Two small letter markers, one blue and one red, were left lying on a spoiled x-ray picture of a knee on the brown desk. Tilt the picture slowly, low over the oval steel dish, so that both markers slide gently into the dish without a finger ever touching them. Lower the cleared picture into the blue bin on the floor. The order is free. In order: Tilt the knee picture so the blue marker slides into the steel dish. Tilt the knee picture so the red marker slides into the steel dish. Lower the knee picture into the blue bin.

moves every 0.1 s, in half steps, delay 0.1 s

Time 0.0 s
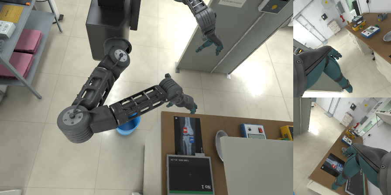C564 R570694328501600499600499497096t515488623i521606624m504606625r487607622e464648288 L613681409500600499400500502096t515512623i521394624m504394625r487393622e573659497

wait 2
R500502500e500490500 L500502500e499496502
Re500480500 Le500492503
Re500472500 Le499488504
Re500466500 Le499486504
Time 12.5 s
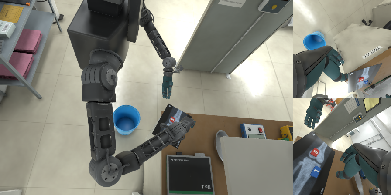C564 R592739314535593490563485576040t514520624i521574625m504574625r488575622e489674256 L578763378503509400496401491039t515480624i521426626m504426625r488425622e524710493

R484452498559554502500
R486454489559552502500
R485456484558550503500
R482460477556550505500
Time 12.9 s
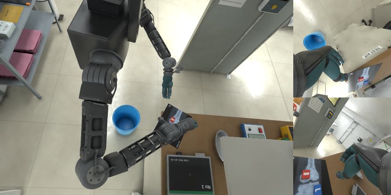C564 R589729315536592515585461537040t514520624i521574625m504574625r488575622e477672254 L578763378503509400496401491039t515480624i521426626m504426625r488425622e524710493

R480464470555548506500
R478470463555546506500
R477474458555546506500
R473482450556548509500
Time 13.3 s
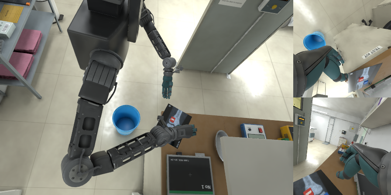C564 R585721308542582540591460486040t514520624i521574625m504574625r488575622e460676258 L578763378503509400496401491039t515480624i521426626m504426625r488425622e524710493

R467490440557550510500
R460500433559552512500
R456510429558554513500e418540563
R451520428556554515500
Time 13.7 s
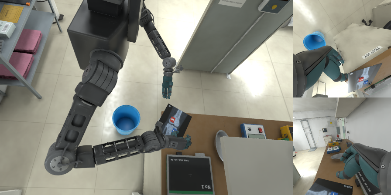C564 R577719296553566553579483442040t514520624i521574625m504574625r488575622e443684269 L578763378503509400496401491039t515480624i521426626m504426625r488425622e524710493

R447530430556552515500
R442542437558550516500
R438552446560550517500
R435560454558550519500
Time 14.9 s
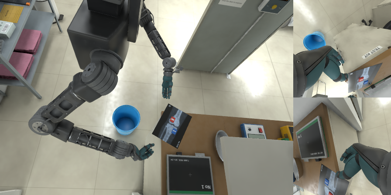C564 R544758290587521545499592460040t514520624i521574625m504574625r488575622e421696306 L578763377503509400496401491039t515480624i521426626m504426625r488425622e524710493

R510548600558512506500
R521532583542506504500
R536518555522502501500
R544508531
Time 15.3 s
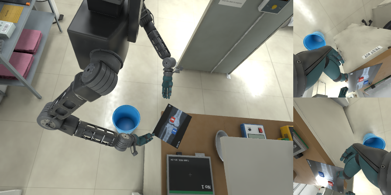C564 R548765306590509544495599490040t514520624i521574625m504574625r488575622e424701311 L578763378503509400496401491039t515480624i521426626m504426625r488425622e524710493

R534504515
R517502508499500502500
R506500502
hold
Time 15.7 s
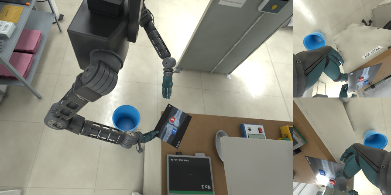C564 R554766310589509544494599490040t514520624i521574625m504574625r488575622e428706312 L578763378503509400496401491039t515480624i521426626m504426625r488425622e524710493

hold
R500500500
Rt501505500i500495500m500496500r500495500 L500500493t500495500i500506500m500504500r500505500
R499498502 L501502478
R499498502t501505500m500496500r500495500 L501502458500502500500i500506500m500504500r500505500
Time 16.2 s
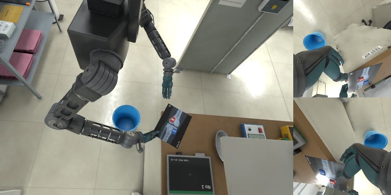C564 R554765310589509544494599490033t515523624i521570625m504571625r488571622e429706312 L578764376503509400496401491032t515477624i521431626m504429625r488429622e524711492

R498496503t500505500i500495500m500496500r500494500 L501504438500504500500t500496500i500506500m500504500r500505500
R498496503501500498500t500504500m500496500r500495500 L503504430t500496500i500506500m500504500r500505500
R498496503t500504500i500495500m500496500r500494500 L503504432501502498500i500506500m500504500r500505500
Rt500505500i500495500m500496500r500494500 L501502446t500496500i500506500m500504500r500505500
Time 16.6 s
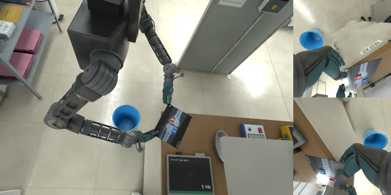C564 R553765310590509544495599491024t515527625i521566625m504566625r488565622e428706313 L579764363501509400495401491022t515472624i521437626m504433625r488435622e527716481

R500498503500502500500t500505500i500495500m500496500r500494500 L500502463500502500500t500496500i500506500m500504500r500505500
Rt500505500i500495500m500496500r500494500 L500502480t500496500i500506500m500504500r500505500
R499500502t500505500i500495500m500495500r500494500 Lt500496500i500507499m500504500r500505500
Rt500505500i500495500m500495500r500494500 L501500498t499496500i500507499m500504500r500505500
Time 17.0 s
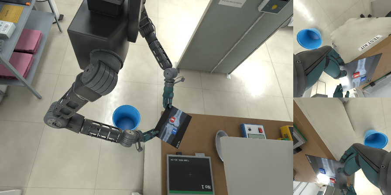C564 R553764311590509543495599491013t515533625i521560625m504562625r488557622e428706313 L579765358500509400495401491012t516468624i521445626m504438625r488441622e528717476

Rt500505500i500495500m500495500r500494500 Lt499496500i500505500m500505500r500505500
Rt500505500i500495500m500495500r500495500 Lt500496500m500505500r500506500
Rt500505500i500495500m500495500 Lt500495500m500505500r500505500
Rt500505500i500495500m500495500 Lt500495500m500505500
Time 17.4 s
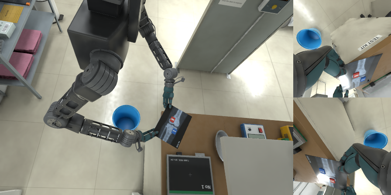C564 R553764311590509543495599491001t516539625i521554626m504555625r488551622e428706313 L579765357500509400495401491002t515463625i521449626m504444625r488447622e528717476

Rt499502500i500497500m500495500 Lt500497500m500505500
Rt500510496i499494497m500499499r500497499 L500498500503500500500i500504499m499500500r500503500
R502496501496500502500t502520491i499489494m500497497 L498496499505500496500t501490496i499509497m500501499r500505500
R500492503488500506500t503529486i499484492m500495496 L498490499510500493500t502479491i498515494m500503497
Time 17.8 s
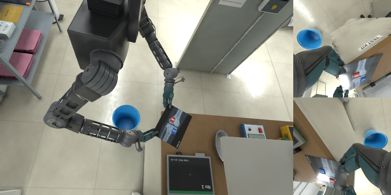C564 R553764311590509543494599490000t515541624i521553625m504552624r487550622e428706314 L579764357500511401494401489000t515462625i521449626m504447625r487450622e528717476

R500486503481500508500r501496498 L498486499517500490500t504471486i498518491m501506496r501505498
R500482503476498512500i497483492r501495498 L498482499524500488500t504473487i499518492r501506497
R503478502472500514500i492485493 L500480497528500486500t504473487i501519491m500504498e517496488
R504478505470500517500t501526487i493484492r501494497 L499478494530500483500t503474488r501504498
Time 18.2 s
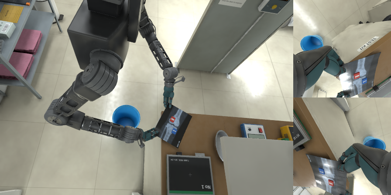C564 R553762311588521542488596477000t516542624i522553626m504552624r487550622e427706317 L578762357501523403487404477000t516459624i521449626m504448623r488453621e529717475

R504478508470500517500t502525488i500482492r501496498e510512523 L499476494532500484500r501502499
R504478505471500516500e510508500 L496476492529500484500
R503480502472500514500t498525487i493482491r500499500e510506490 L498478493526500485500
R504484505476500512500e511508498 L496484495522500487500
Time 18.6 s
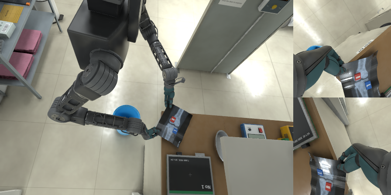C564 R554758312584541534476586455000t518542624i526553626m503552624r488547621e430708320 L578758356505545411475414455000t516459624i521449626m504448623r488454621e533716470

R504488505484502508500e510508507 L498488496516500492500e501504476
R502494504490502503500e507506508 L498494496511500496500e494508481
R500498500496500502500 L498498499
Rt499523489m501494497
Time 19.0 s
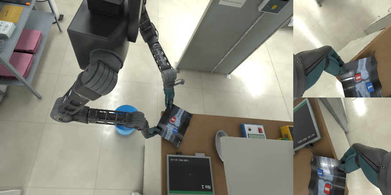C564 R554756313583547530473581448000t517543623i520554626m503552624r487547621e431710321 L578756356507552415472419448000t516459624i521449626m504448623r488454621e533717466

R500500500500500500500
hold
Lt501474488i498520490r500501499
hold
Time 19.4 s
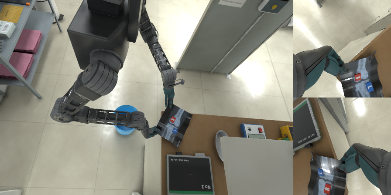C564 R554756313583547530472581448000t517543623i520554626m504552624r487547621e431710321 L578756356507552415472419448000t516459624i521449626m504448623r488454621e533717466

hold
R500502497500500497500 L497502498498498496500
R500504497496500495500 L495506496495498494500e476510499
R497504498493500490500t498524489m501496498 L495506496493500490500e460514500
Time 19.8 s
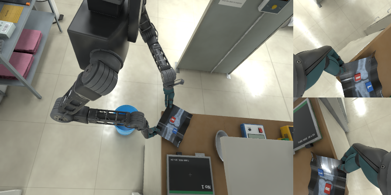C564 R554757312584546529474581447000t517543623i520554626m504552624r487547621e431709321 L577757355509551414471419449000t516459624i521449626m504448623r488453621e531718466

R497502500492500484500 L497504500492500484500
R497500500490500480500e477482508 L499500502490500480500e458512509
R499500502490500480500e476482495 L499500502488500479500e451514508
R497498500490500480500 L497496500488498479500
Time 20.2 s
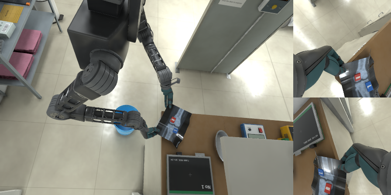C564 R554757312589538527484580442000t517543624i520554626m505552624r487547621e426706323 L577757355514543411460420455000t516459624i521449626m504448623r488453621e522721468

R498498499490502480500e484488515 L500494500490498480500e456508505
R499498502492502484500 L499496502492500487500e460508500
R500496500494500491500 L498498499494500491500
R501496498496500495500 L500498500e481504498
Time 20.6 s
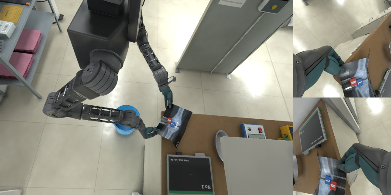C564 R554756312592529525492577437000t516543624i520554626m505552624r487547621e424704325 L577756355518536409452422459000t516459624i521449626m504448623r488453621e515722469

R500498500500500497500t497524488i500480490r501498499
Lt500475488i498521490m501505498r500501500
R500500500
hold
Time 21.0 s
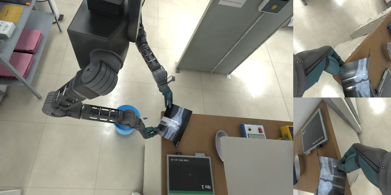C564 R554755312593528525493577437000t516543624i519554625m505552624r488548621e423704326 L577756355519536409452423459000t515459624i521449626m504448624r487453621e514723468

hold
hold
hold
hold
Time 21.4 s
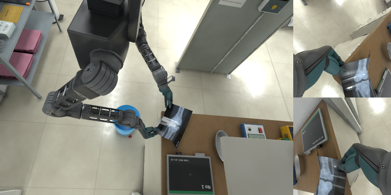C564 R554755312593528525493577437000t516543624i519554625m505552624r488548621e423704326 L577756355519536409452423459000t515459624i521449626m504448624r487453622e514723468

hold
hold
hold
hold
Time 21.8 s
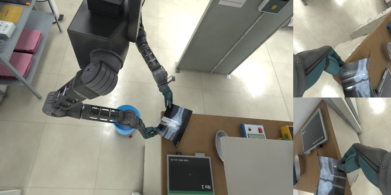C564 R554755312593528525493577437000t516543624i519554625m505552624r488548621e423704326 L577756355519536409452423459000t515459624i521449626m504448624r487453622e514723468

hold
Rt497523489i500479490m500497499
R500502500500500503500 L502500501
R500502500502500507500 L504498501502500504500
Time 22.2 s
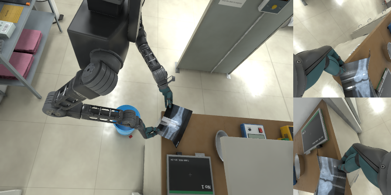C564 R554755312593528525493577437000t516543624i521553626m505552624r488548621e423704326 L577756355519536409452423459000t515459624i521449626m504448624r487453622e514723468

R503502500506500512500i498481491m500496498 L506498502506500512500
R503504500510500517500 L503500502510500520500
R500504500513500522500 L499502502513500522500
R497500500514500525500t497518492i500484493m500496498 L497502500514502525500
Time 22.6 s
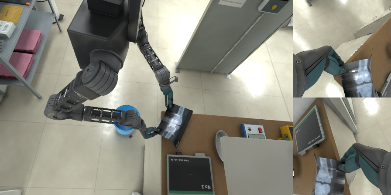C564 R554757312589538527483580442000t515543624i519553625m505553625r488548621e426706321 L577756356515544411461420454000t515459624i521449626m504448624r487453622e517722466

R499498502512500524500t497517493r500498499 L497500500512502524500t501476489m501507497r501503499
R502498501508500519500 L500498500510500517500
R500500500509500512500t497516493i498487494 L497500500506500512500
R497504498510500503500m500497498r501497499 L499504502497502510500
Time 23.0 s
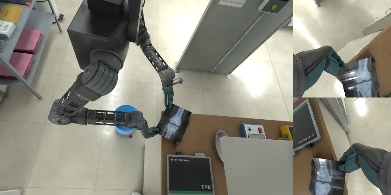C564 R553757313583547530472581448000t514542624i523552625m505553625r487549622e430708317 L577757356508551414471419449000t515459624i521450626m505448624r488453622e520722462

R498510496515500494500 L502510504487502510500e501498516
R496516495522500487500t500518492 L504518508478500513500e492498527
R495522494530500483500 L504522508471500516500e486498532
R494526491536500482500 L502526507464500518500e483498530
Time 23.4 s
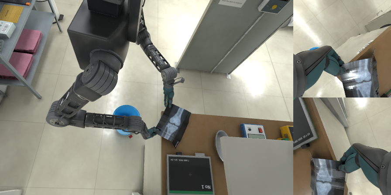C564 R553760312586536536479590461000t514542624i522552625m505554625r487549622e428706313 L577759357504539408479410461000t515459624i521450626m505448624r488453622e519722466

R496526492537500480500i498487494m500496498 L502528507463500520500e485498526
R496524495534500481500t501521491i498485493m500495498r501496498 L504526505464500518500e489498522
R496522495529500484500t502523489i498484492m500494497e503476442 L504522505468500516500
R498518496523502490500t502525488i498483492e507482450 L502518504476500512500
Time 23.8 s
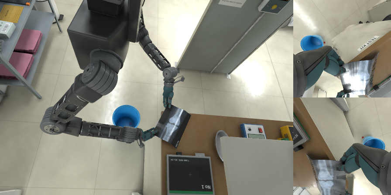C564 R552764311589515543491598484000t514542624i523552625m505553625r487549622e427701303 L577763357500515401491402485000t515459624i521450626m505448624r488453622e517722470

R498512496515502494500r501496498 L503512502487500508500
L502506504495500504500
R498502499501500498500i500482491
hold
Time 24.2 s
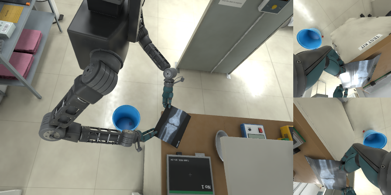C564 R552765311590509543495599491000t514542624i519553625m504553625r487548621e428699298 L578765358499509400495401491000t515459624i521450626m505448624r488453622e517722470

L502500501
Rt501515494i500489495m500497498r500499500 Lt500485494i499513495m500504498r500501499
Rt500503499i499498499m500499500 Lt500497499i500502499m500501499r500501500
Rt500498500i499502500m500502500r500502500 L500500503t500502500i500498500m500498500r500498500
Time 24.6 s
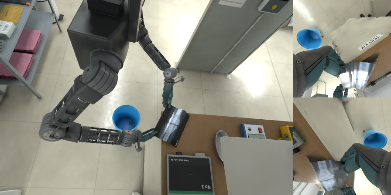C564 R552765311590509543495599491000t514542624i520553625m504553625r487548621e428699298 L578765358499509400495401491000t515461624i522450626m505448624r487453622e517722470

Rt500496500i499504500m500504500r500504500 Lt500503500i499495501m500496500r500496500
Rt500492500i500508500m500508500r499511500 Lt500506499i499488500m500492500r500490500
Rt501479500i500515500m500514500r499520501 Lt500520499i501475499m500486500r500470500
Rt501482500i501516500m500512500r500517501 Lt500518500i500476498r500477500
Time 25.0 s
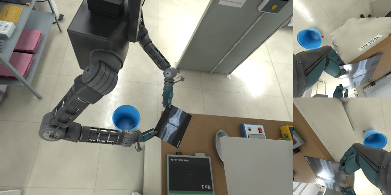C564 R552765311590509543495599491008t514536624i519559625m504559625r487554621e428699298 L578765358500509400495401491007t515466624i521445626m505443624r487447622e517722470

Rt501487500i501513500m500512500r501516500 Lt500512500i500484499m499486501r501488499
Rr501509500 Li499495500r500496499
Li500501501r500498500
hold
